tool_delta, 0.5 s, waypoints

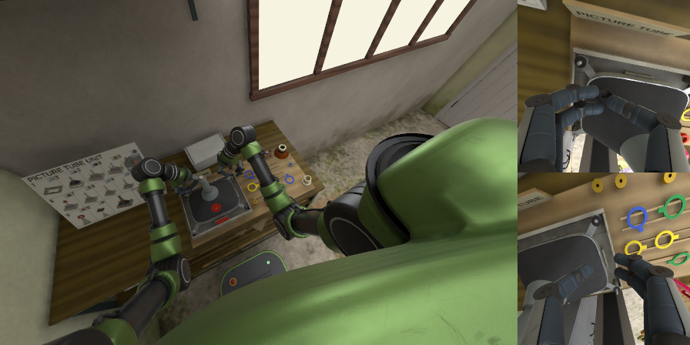R -122 680 411, 0 100 0, 96 0 28, 29, tips 0 -24 145, 12 23 147, -12 22 147. L -316 719 350, 0 100 0, 85 0 53, 6, tips 0 12 129, 12 -15 132, -12 -7 130. Base. Camera 1640, 0 85 52, 100 0 0

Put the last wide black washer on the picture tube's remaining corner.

R500500500500500500501t500500500i500500500m500500501 L383441488500500491494t500496498i500506497m500499500 B500500500
